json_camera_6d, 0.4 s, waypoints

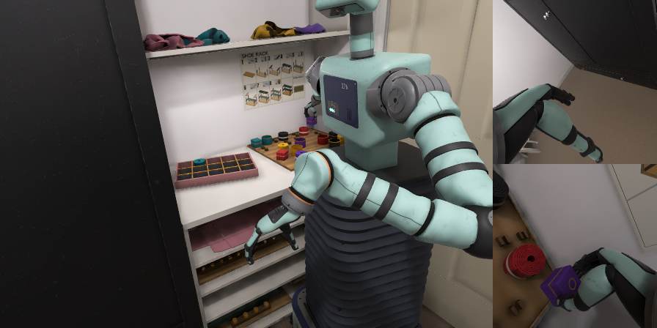R 388 -277 1796, 26 83 50, -59 -27 76, 41, tips 13 11 104, 18 65 105, 3 64 105. L 56 185 636, 9 91 40, 97 -18 18, 81, tips 13 10 103, 18 -89 104, 3 -90 105. Base. Camera 590, -9 -91 -40
{"right": {"position": [0.388, -0.277, 1.796], "rotation": [-0.765, 0.490, -0.418, -0.589, -0.270, 0.762], "gripper": 0.041, "thumb": [0.013, 0.011, 0.104], "index": [0.018, 0.065, 0.105], "middle": [0.003, 0.064, 0.105]}, "left": {"position": [0.056, 0.185, 0.636], "rotation": [-0.237, -0.368, 0.899, 0.967, -0.176, 0.183], "gripper": 0.081, "thumb": [0.013, 0.010, 0.103], "index": [0.018, -0.089, 0.104], "middle": [0.003, -0.090, 0.105]}, "base": [0.000, 0.000, 0.000]}

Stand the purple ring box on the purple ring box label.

{"right": {"position": [0.336, -0.269, 1.724], "rotation": [-0.669, 0.526, -0.525, -0.705, -0.225, 0.673], "gripper": 0.026, "thumb": [0.014, 0.030, 0.101], "index": [0.018, 0.052, 0.103], "middle": [0.003, 0.056, 0.103]}, "left": {"position": [0.056, 0.185, 0.636], "rotation": [-0.237, -0.368, 0.899, 0.967, -0.177, 0.183], "gripper": 0.081, "thumb": [0.013, 0.010, 0.103], "index": [0.018, -0.089, 0.104], "middle": [0.003, -0.090, 0.105]}, "base": [0.000, 0.000, 0.000]}
